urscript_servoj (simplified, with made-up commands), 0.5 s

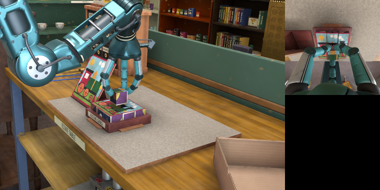R joints -22 12 112 34 -98 132, 411 196 105, 2 0 -100, -14 -99 0, 32, tips 0 -14 152, 12 7 153, -39 22 153. Torso joints 702. Base. Camera 241 -718 406, 23 92 -33, 97 -22 4
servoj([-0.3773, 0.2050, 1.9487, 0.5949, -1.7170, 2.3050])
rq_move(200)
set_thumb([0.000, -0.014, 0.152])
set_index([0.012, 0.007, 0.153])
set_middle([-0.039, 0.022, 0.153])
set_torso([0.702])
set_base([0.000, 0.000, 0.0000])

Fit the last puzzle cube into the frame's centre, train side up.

servoj([-0.3647, 0.2137, 1.9210, 0.6149, -1.7168, 2.3045])
rq_move(226)
set_thumb([0.000, -0.012, 0.152])
set_index([0.011, 0.006, 0.152])
set_middle([-0.033, 0.019, 0.152])
set_base([0.000, 0.000, -0.0001])
